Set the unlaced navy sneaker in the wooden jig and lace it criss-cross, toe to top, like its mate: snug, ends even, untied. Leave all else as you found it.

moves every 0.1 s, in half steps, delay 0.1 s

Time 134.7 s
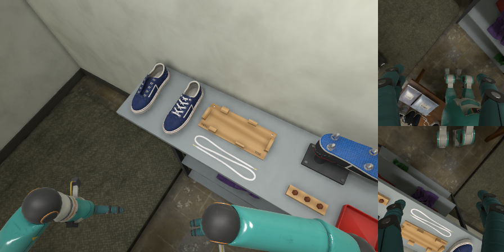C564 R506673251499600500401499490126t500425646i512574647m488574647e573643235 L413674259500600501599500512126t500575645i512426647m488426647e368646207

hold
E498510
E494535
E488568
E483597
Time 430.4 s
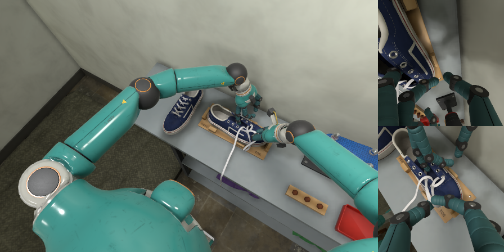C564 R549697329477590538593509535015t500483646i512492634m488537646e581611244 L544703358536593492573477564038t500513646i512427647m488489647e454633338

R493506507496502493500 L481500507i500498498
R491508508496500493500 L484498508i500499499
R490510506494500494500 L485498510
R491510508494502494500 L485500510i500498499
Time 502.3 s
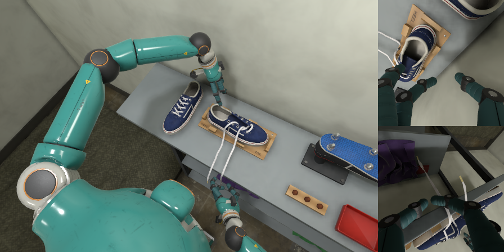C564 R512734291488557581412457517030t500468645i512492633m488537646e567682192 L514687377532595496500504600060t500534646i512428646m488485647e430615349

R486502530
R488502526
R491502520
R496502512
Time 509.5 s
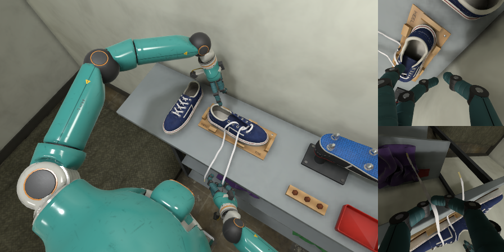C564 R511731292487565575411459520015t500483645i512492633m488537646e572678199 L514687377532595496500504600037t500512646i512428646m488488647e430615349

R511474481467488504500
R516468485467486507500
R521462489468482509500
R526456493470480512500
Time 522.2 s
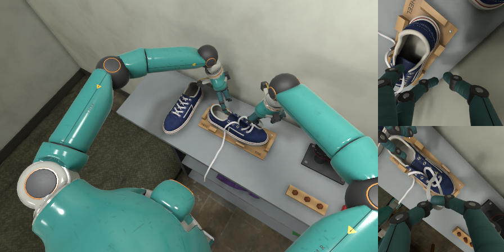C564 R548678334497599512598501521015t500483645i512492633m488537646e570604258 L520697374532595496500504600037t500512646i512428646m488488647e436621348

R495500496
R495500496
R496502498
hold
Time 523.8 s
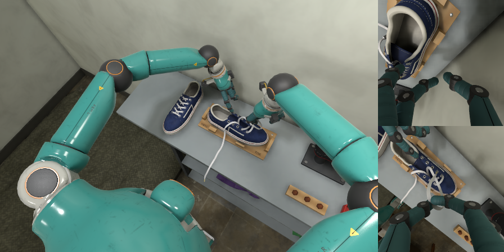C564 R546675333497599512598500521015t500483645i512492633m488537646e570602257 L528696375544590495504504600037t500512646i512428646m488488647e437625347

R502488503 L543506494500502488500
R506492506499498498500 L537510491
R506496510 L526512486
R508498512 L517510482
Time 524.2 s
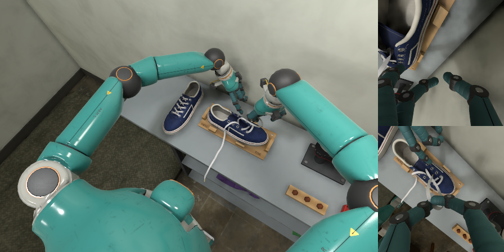C564 R547673335497599512598500522015t500483645i512492633m488537646e569602258 L537698372548587494505504600037t500512646i512428646m488488647e443629344

R506498510499500498500 L504506481
R506498510499498498500 L494504480
R506498510499498498500 L488502481
R508500512 L487504480
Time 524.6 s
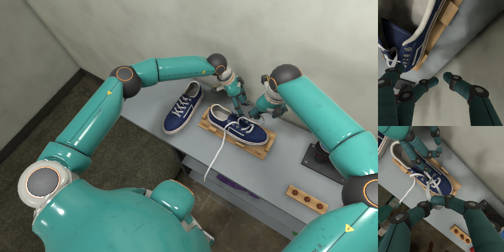C564 R549673337498599511597499523015t500483645i512492633m488537646e568603260 L536699368549587494505504600037t500512646i512428646m488488647e441628345

R508500512499498498500 L489502479e484482508
R506498510 L488504477
R506498510 L489504479
R505498508 L490504480
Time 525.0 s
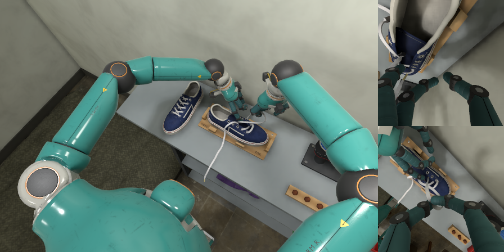C564 R550673339499599510597499524015t500483645i512492633m488537646e567603262 L534700363549587494505504600037t500512646i512428646m488488647e438625347

R504502507499500498500 L493504485
R502504503 L496504490
R501506502 L497502495
R500506500
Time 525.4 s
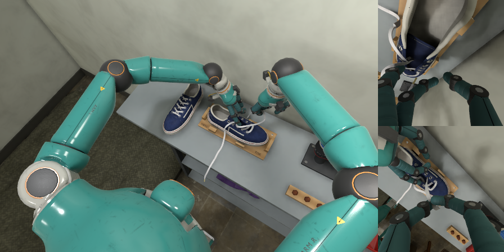C564 R551673340499600510597498524015t500483645i512492633m488537646e566604263 L533701361549587494505504600037t500512646i512428646m488488647e437624348

R500504500
R500502500
hold
hold
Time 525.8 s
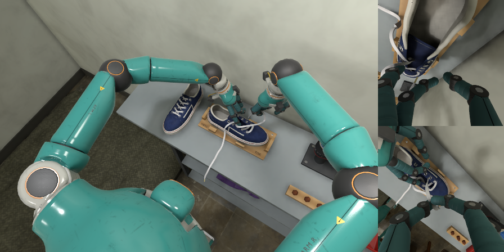C564 R551674340500600510597498524015t500483645i512492633m488537646e566604263 L533701361549587494505504600037t500512646i512428646m488488647e436624348

hold
hold
hold
hold
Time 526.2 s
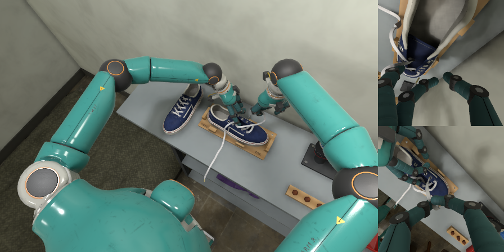C564 R551674340500600510597498524015t500483645i512492633m488537646e566604263 L533701361549587494505504600037t500512646i512428646m488488647e436624348

hold
hold
hold
hold
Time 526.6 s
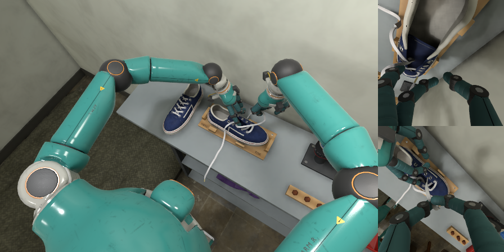C564 R551674340500600510597498524015t500483645i512492633m488537646e566604263 L533701361549587494505504600037t500512646i512428646m488488647e436624348

hold
hold
hold
hold
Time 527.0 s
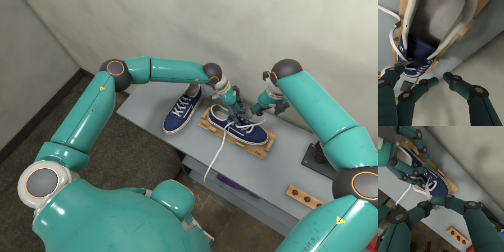C564 R551674340500600510597498524015t500483645i512492633m488537646e566604263 L533701361549587494505504600037t500512646i512428646m488488647e436624348

hold
hold
R500502500
hold
R500502500
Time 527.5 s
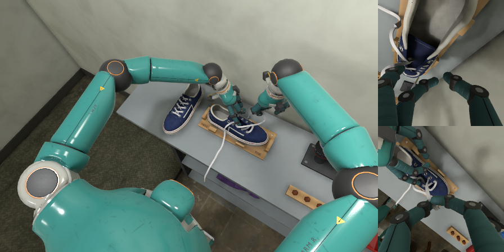C564 R551674340500600510597498524015t500483645i512492633m488537646e566605263 L533701361549587494505504600037t500512646i512428646m488488647e436624348

R502504499
R502506499
R503506501
R503506501
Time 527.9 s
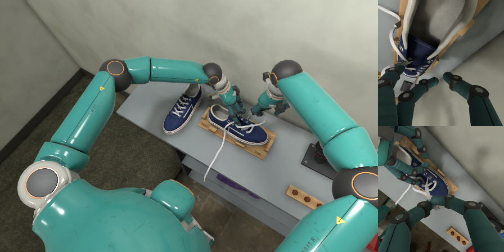C564 R551675340500600510597498524015t500483645i512492633m488537646e566605263 L533701361549587494505504600037t500512646i512428646m488488647e436624348

R503506498
R503506498
R503508498e500498500
R502508499e498498501
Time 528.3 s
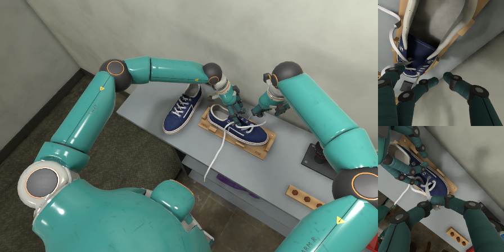C564 R552676340500600510597498524015t500483645i512492633m488537646e567605263 L533701361549587494505504600037t500512646i512428646m488488647e436624348

R500506500
R500504500
R502504499
hold
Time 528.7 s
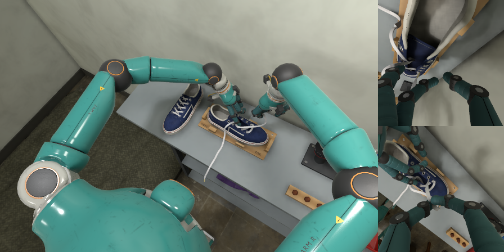C564 R552678340500600510597498524015t500483645i512492633m488537646e567606263 L533701361549587494505504600037t500512646i512428646m488488647e436624347

R502502499
hold
hold
hold
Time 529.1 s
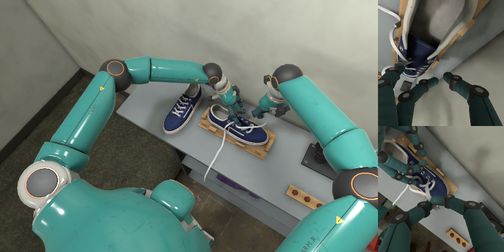C564 R552678339500600510597498524015t500483645i512492633m488537646e567606262 L533701361549587494505504600037t500512646i512428646m488488647e436624347

hold
R498498501
hold
hold
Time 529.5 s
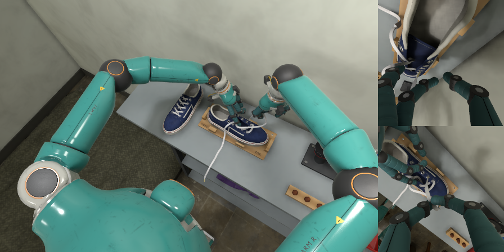C564 R552678340500600510597498524015t500483645i512492633m488537646e567606262 L533701361549587494505504600037t500512646i512428646m488488647e436624347

R498498501
hold
R497498499
hold
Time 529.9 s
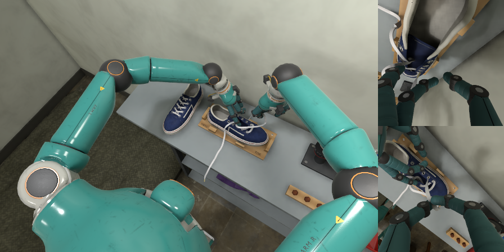C564 R552678340500600510597498524015t500483645i512492633m488537646e567606263 L533701361549587494505504600037t500512646i512428646m488488647e436624347

R498498501
hold
hold
hold
hold
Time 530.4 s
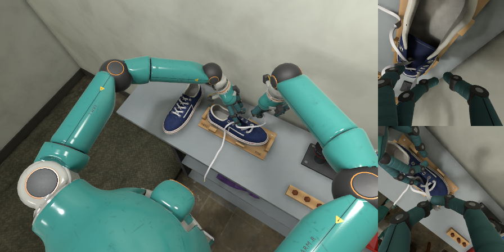C564 R552677340500600510597498524015t500483645i512492633m488537646e567605263 L533701361549587494505504600037t500512646i512428646m488488647e436624347

hold
hold
R500502500
hold
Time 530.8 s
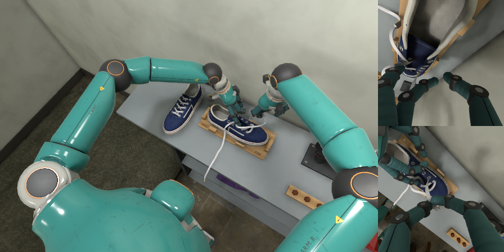C564 R552677340500600510597498524015t500483645i512492633m488537646e567605263 L533701361549587494505504600037t500512646i512428646m488488647e436624347

R501502497
R501502497
hold
R502502499
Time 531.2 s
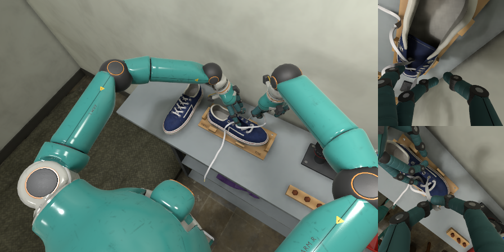C564 R552678339500600510597498524015t500483645i512492633m488537646e567606262 L533701361549587494505504600037t500512646i512428646m488488647e436624347

hold
hold
hold
hold
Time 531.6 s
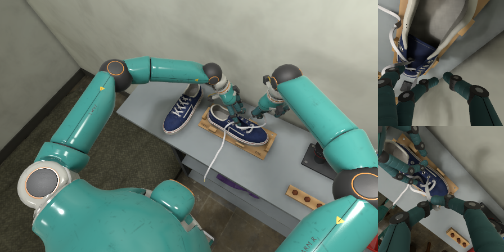C564 R552678339500600510597498524015t500483645i512492633m488537646e567606262 L533701361549587494505504600037t500512646i512428646m488488647e436624347

R499500498
hold
hold
R501500497
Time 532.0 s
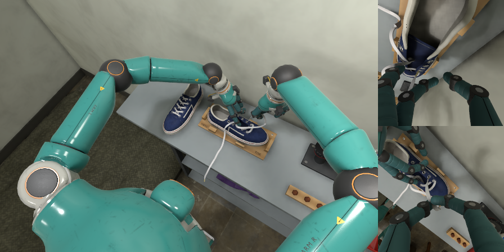C564 R552678339500600510597498524015t500483645i512492633m488537646e567606262 L533701361549587494505504600037t500512646i512428646m488488647e436624347

R501502497
R499504498
R500506500
R498506501
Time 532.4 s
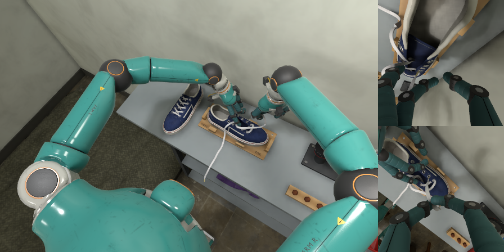C564 R552679339500600510597498524015t500483645i512492633m488537646e567606262 L533701361549587494505504600037t500512646i512428646m488488647e436624347

R498508501
R498510501
R501512502
R501512502
